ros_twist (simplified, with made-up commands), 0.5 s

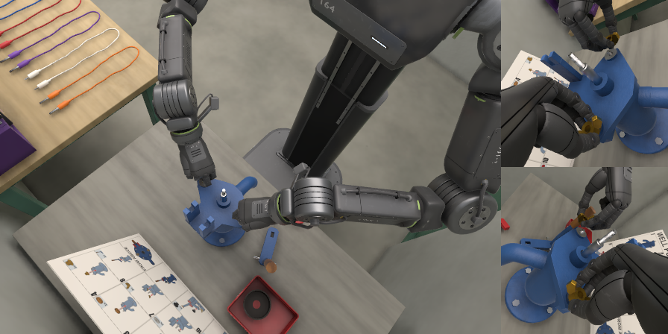R 435 -76 236, -1 0 -100, 36 93 0, 11, tips 13 27 104, 20 50 106, 5 50 105, -9 36 47, -18 35 43. L 436 70 236, -1 0 -100, -67 74 1, 10, tips 12 -27 104, 20 -49 105, 5 -51 105, -9 -36 47, -18 -35 43. Base. Camera 616 144 962, -34 -20 -92, -68 73 9

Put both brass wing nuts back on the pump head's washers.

right_twist: {linear: {x: 0.011, y: 0.006, z: 0.001}, angular: {x: 0.00, y: 0.00, z: 0.00}}
right_gripper: {position: 0.000}
right_thumb: {thumb_x: 0.000, thumb_y: 0.000, thumb_z: 0.000}
right_index: {index_x: 0.000, index_y: 0.000, index_z: 0.000}
right_middle: {middle_x: 0.000, middle_y: 0.000, middle_z: 0.000}
right_ring: {ring_x: 0.000, ring_y: 0.000, ring_z: 0.000}
right_little: {little_x: 0.000, little_y: 0.000, little_z: 0.000}
left_twist: {linear: {x: 0.010, y: -0.006, z: 0.000}, angular: {x: 0.00, y: 0.00, z: 0.00}}
left_gripper: {position: 0.000}
left_thumb: {thumb_x: 0.002, thumb_y: 0.000, thumb_z: 0.001}
left_index: {index_x: 0.000, index_y: 0.000, index_z: 0.000}
left_middle: {middle_x: 0.000, middle_y: 0.000, middle_z: 0.000}
left_ring: {ring_x: 0.000, ring_y: 0.000, ring_z: 0.000}
left_little: {little_x: 0.000, little_y: 0.000, little_z: 0.000}
cmd_vel: {linear: {x: 0.000, y: 0.000}, angular: {z: 0.000}}
